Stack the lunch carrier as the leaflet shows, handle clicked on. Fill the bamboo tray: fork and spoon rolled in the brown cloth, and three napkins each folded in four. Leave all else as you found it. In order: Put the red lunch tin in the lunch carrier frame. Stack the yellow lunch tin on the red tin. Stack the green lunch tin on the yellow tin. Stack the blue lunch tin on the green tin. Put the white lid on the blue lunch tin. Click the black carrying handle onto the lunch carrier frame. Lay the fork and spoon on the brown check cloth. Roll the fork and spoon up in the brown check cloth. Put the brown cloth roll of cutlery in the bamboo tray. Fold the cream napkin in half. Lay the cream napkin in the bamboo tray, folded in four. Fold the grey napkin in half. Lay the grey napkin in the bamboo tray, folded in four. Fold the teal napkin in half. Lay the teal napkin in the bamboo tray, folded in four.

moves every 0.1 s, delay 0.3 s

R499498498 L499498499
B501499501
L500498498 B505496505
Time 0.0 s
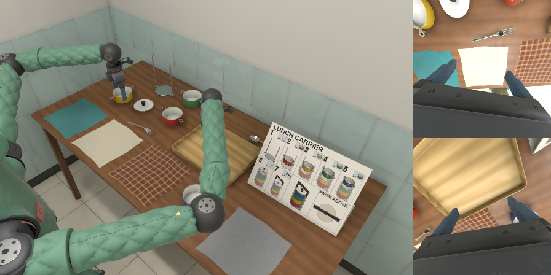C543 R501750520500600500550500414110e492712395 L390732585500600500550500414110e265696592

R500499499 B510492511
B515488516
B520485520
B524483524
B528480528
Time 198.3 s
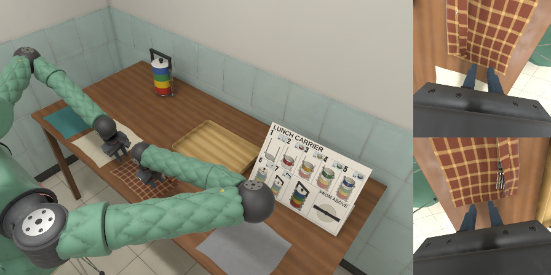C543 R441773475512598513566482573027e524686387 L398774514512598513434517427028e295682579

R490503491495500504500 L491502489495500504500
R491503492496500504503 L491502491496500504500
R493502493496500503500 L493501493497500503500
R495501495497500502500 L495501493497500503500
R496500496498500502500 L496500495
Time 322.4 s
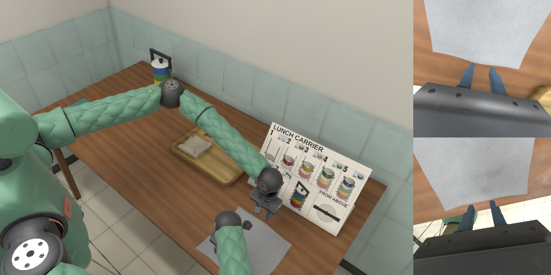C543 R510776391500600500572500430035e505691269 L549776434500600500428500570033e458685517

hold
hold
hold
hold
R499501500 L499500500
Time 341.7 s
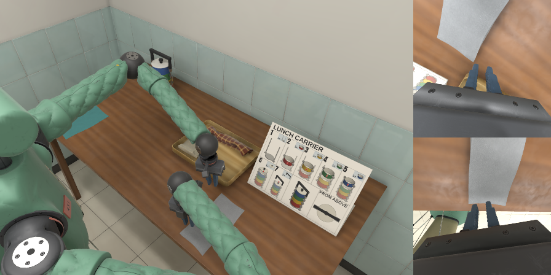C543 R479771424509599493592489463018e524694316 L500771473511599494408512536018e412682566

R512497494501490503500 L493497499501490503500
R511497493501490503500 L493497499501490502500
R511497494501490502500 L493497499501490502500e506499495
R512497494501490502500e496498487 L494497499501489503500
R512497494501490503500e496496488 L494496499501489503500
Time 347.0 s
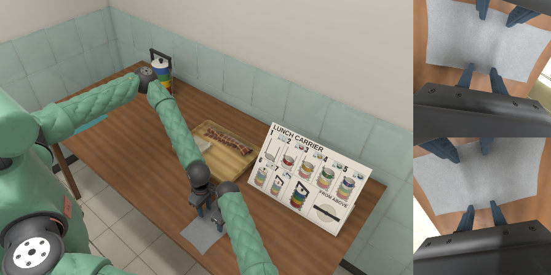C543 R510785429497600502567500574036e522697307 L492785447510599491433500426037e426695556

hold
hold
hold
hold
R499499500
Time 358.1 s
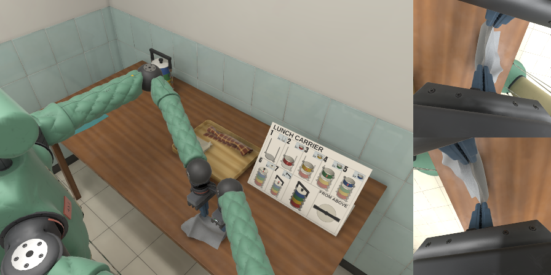C543 R511769418494600498567505574002e519689296 L493769434508599485432494426002e432688551

R508512510497500503500 L508512511497500502500e497511502
R508512511497500503500 L508512510496500502500
R508512511496500503500 L507512510496501503500
R508512511496500503500 L508512511496501503500
R508512510496500502500 L508512511496500503500
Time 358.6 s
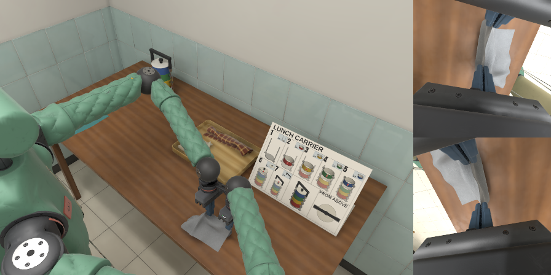C543 R516776424488599493566514574002e522692305 L498776439502598479433486427002e429694553

R508511510497500502500 L508512510497500503500
R507509509497500503500 L507509508497500503500
R505508508497500502500 L505508507497500502500
R504506506498500501500 L504506506498500501500
R502503504499500501500 L502503504499500501500
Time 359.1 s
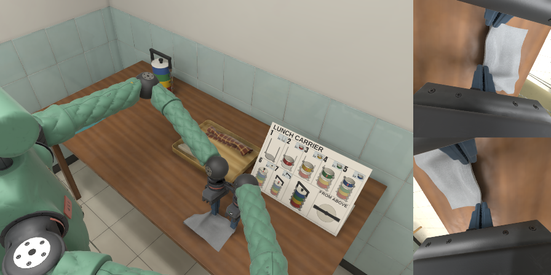C543 R521783429482597486565523572002e524696315 L503783444496596473433477429002e427701554

L501501502
hold
hold
hold
R499499501500500500518 L498499500500501500518
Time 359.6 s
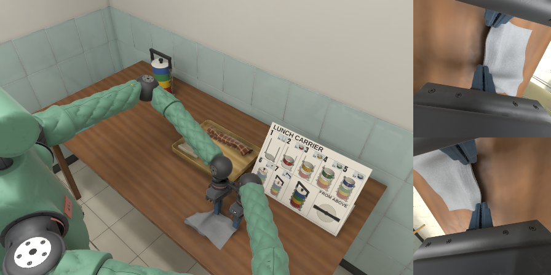C543 R522786431480597484565525572002e525697318 L505786446494595471434474429002e426703554

hold
hold
L499498500
hold
hold
hold
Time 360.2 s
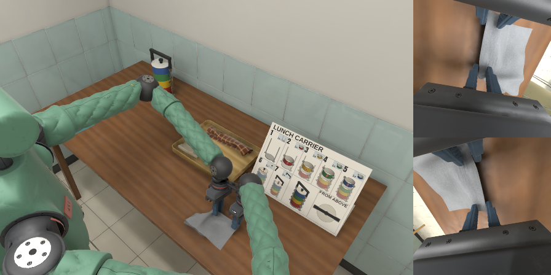C543 R522786431480597484565525572020e525697318 L505786446494595471433474430020e426703554

hold
R501496502 L501496503
R503492504 L503493505
R504489506e502496511 L504489506e501495500
R505486506501500499500 L503485507501499499500
R504481503502500497500 L502480506503499497500
R504476500504500496500 L500476504504500496500
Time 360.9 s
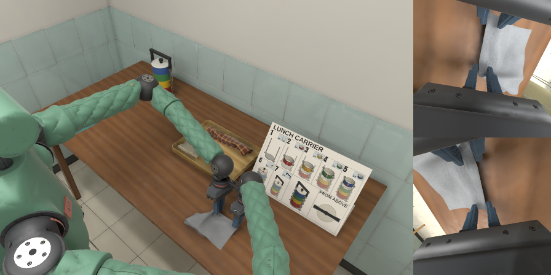C543 R523784432480597484565525572020e525697319 L506784448494595471433474430020e426703554

R504473499505500496500 L500473503505500496500
R504475498504501496500 L499475503505500496500
R504480496503502497500e499492494 L499481500504502497500
R504486492502504497500 L498487499503504498500e507491494
R504492487501507497500 L497493495503507499500
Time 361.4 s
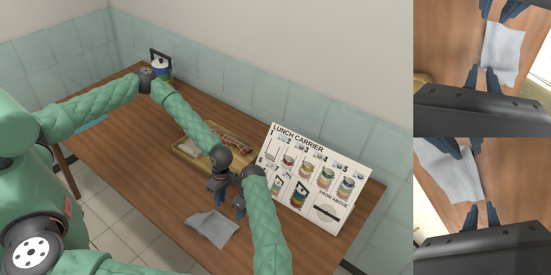C543 R527772433486599490566516573020e524691315 L507771450500598478432484428020e426693556

R503496484501508498500 L497495493502508499500
R502498483501508499500 L496498492502508499500
R502497484500509498500 L497497493502509499500
R502497483500509498500 L497498493503509499500
R502497484500508498500 L497498494503508499500
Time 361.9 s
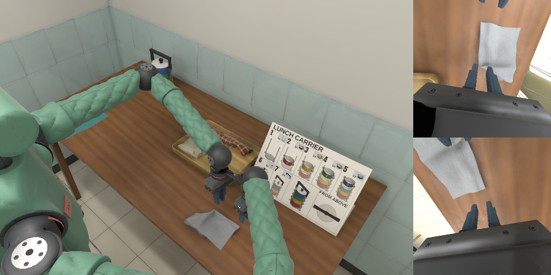C543 R529768426490599494574512566020e522688307 L506768448500598482425489435020e428689554

R503497484500508498500 L496497493502508499500
R503498484500508498500 L496497493502508499500
R502498483501509499500 L497498493503508499500
R502497483501509499500 L497498493503509500500
R503497483500508498500 L497497493502509500500
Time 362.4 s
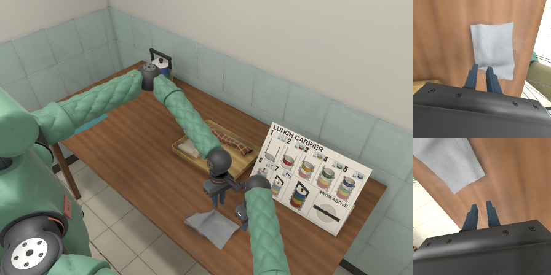C543 R531767416493600496585508552020e518688295 L505767443500599487414493449020e432687550

R503498484500508498500 L497497493502508499500e508497492
R502498484500509498500e495499488 L497497493502508499500
R502497483500508498500 L497497493503508499500
R503496483500508498500 L497498493503509499500
R503497483500509498500 L497498493502509499500
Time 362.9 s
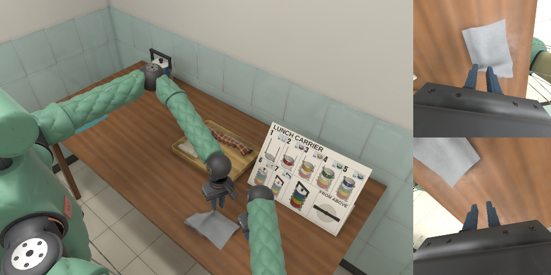C543 R533767408495600499592505538020e515688287 L504767440499600492408496462020e435685547

R503498483500509498500 L497497493502508499500
R502498484501508498500 L497497493502508499500
R502497486501507499500 L497498494502507499500
R502497488500506499500 L497498495502506500500
R501498491500505499500 L497498496502505500500
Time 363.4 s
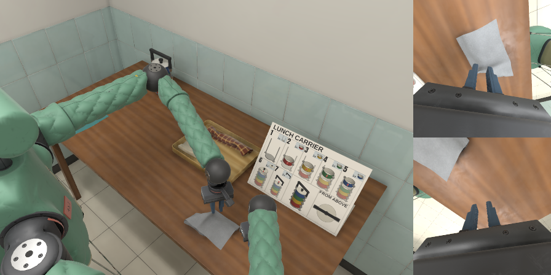C543 R535766397499600500598501521020e509687276 L503766435500600497402499479020e440682542

R500498494500503499500 L498498497501503499500
hold
R499498499 L499498500500501500500
hold
hold
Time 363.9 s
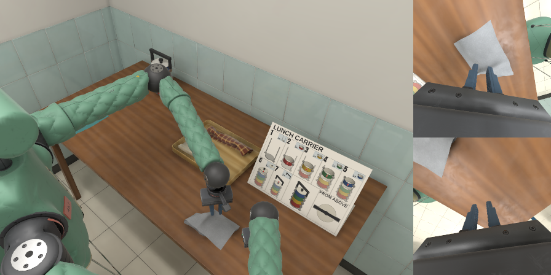C543 R537766393500600501599500514020e507688272 L503766433501600499401500486020e441682540

hold
R499498500500502500500 L498499499500501500500
R499498499500503500500 L499501498500503500500
R499498498500503500500 L499502496500505500500
R499498498500504500500 L499502495500506500500
R500498497500505500500 L500503494500507500500
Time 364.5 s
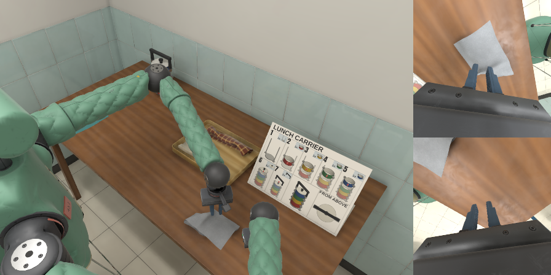C543 R537766392500600501599500512020e507688271 L503766433500600500401500488020e442682540

R500499496500506500500 L500505494500508499500
R500499496500507500500e501498503 L500505493500509499500e507505491
R500498497499507500500e503497503 L500505492500510500500e508505490
R500497497500507499500 L500505492500510500500e508506490
R499499496500506500500 L500505493500509500500
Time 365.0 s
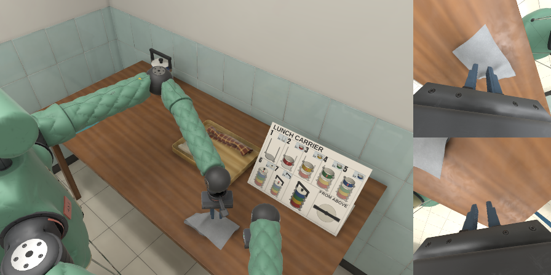C543 R537766391500600501600500504020e506688270 L503768430500600500400500499020e444683538

R500498496500506500500 L500505493500509500500
R500498496500507500500 L500505493500509500500
R500499496500507500500 L500505492500509500500
R500499496500506500500 L500505492500509500500
R500498496500506500500 L500505492500510499500
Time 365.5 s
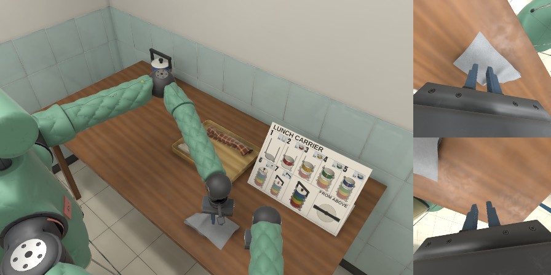C543 R538766388500600500600500491020e505687269 L504772426500600500402500518020e447684534

R500498496500507500500 L500504493500510499500
R499498497499507500500 L500504493500509500500
R499498497499507500500 L500505492500509500500
R500498497500506499500 L500505492500509500500
R500498496500506499500 L500505493500509500500
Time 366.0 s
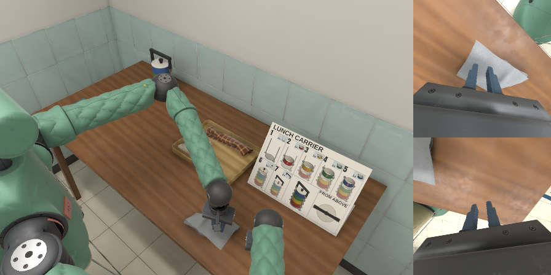C543 R539766386500600500597500477020e503687267 L505776421500600500407500537020e450687529

R500498496500507500500 L499504493499509500500
R500498496500507500497 L499504492499509500497e506504491
R500498496500507500500e500501501 L500505492500510499500e507503489
R500498495500506500500 L501505493500509499500
R500497497500505500500 L500503494500508500500
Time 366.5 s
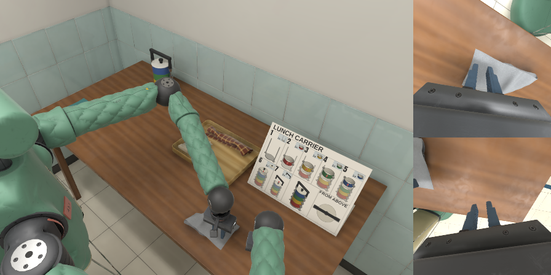C543 R539766384500600500594500465020e502688265 L505779416499600499415500552020e453689525

R499500497500505500500 L498505495500507500500
R500498498500504500500 L500502496500505500500
R499498499500503500500 L500501497500504500500
hold
hold
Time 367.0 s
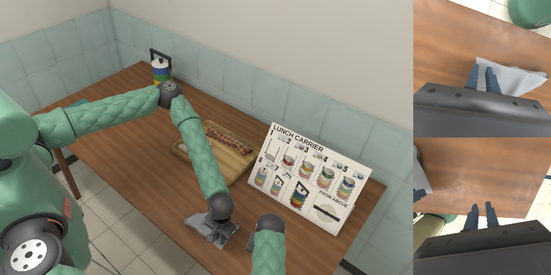C543 R540766382500600500590500456017e501687263 L506782413500600500423500564017e454690523

hold
hold
hold
R498498500
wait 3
L498501500
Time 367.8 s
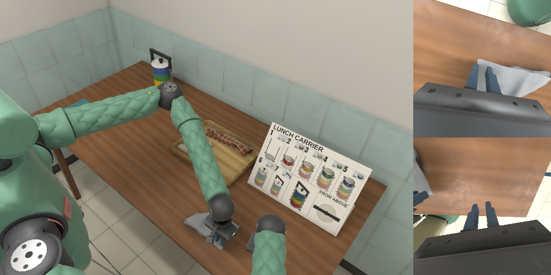C543 R540766381500600500589500454017e501687263 L506783412500600500426500567017e455691522

L498503500
L499505500
L499507500
L499508501
L499508501
L498506500
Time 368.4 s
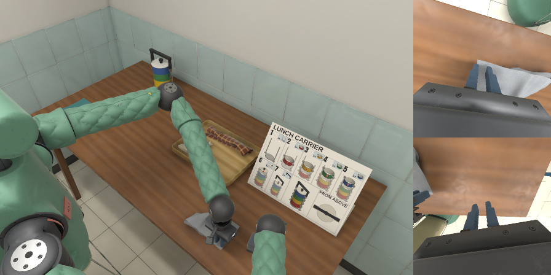C543 R540766381500600500589500454017e501687263 L506785412500600500426500567017e455692521

L498504500
hold
hold
hold
L499499500
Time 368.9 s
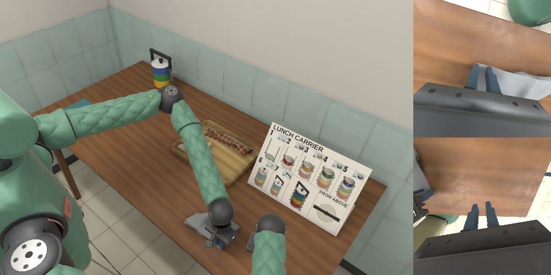C543 R540766381500600500589500454017e501687263 L506789412500600500426500567017e455695521

L499501500
L499502501
L499502501
L499502501500500500496
hold
L499502500500500500497
L499501500500500500493
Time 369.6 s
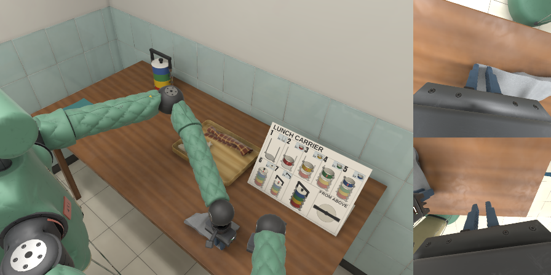C543 R539766381500600500589500454017e501687263 L506789412500600500426500567017e455695521

L498501500500500499497
L498501500500500499506
hold
hold
hold
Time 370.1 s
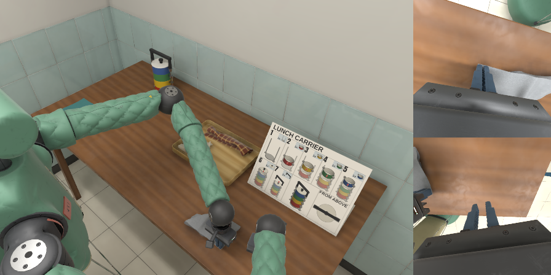C543 R540766381500600500589500454017e501687263 L506789412500600501426500567003e455695521

hold
L498502501499500500497
hold
hold
L499501500
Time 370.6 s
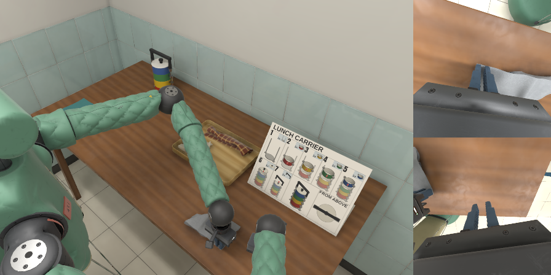C543 R540766381500600500589500454017e501687263 L506789412500600501426500567008e455695521

hold
L499502500
hold
hold
L499501500
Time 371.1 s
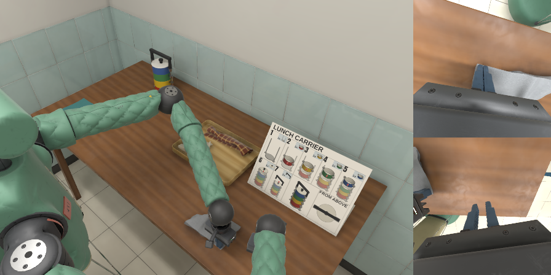C543 R540766381500600500589500454017e501687263 L506789412500600500426500567000e455695521

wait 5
L498502500
hold
hold
L499501500
hold
hold
L498502501
hold
hold
L499501500
hold
hold
L498502500
hold
hold
hold
L498501501
hold
hold
L499502500
hold
L498501500
hold
hold
hold
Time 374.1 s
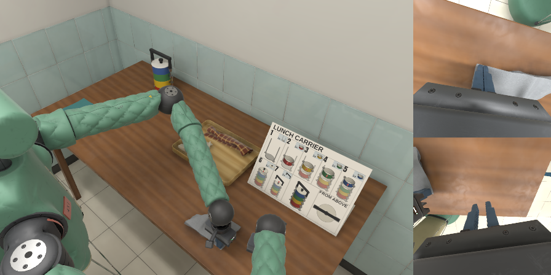C543 R540766381500600500589500454017e501687263 L506789412500600500426500567000e455695521

hold
L499502501
hold
hold
L498501500
hold
hold
L499502500
hold
L498501501
hold
hold
hold
L499502500
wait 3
L498498500500501500500
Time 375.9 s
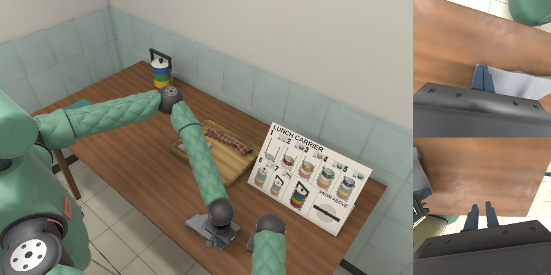C543 R540766381500600500589500454017e501687263 L506789412500600500426500567000e455695521

L498495499500501501520
L498493498
L497492497
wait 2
L499499500
hold
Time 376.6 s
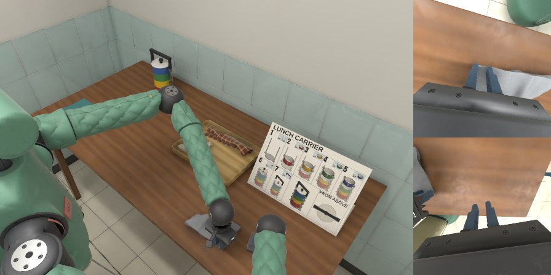C543 R540766381500600500589500454017e501687263 L505787411499600500426499567020e455694521

hold
L500501500
L501503500
L501504500501500500500
L501504500
hold
